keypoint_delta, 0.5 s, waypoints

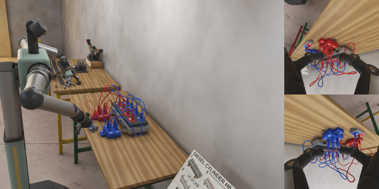R -261 840 1383, 29 75 60, -91 2 41, 31, tips 0 -25 129, 23 103 129, 0 23 131, -23 102 129. L -537 804 2048, 50 82 -27, 46 0 89, 31, tips 0 25 129, 23 -103 129, 0 -23 130, -23 -101 131. Base. Camera 1026, 3 38 92, 100 -9 0

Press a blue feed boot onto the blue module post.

R562456429488519482478517482t500499500i500499500m500500500r500500500 L501500500t500500500i500500500m500500500r500498498 B500500500
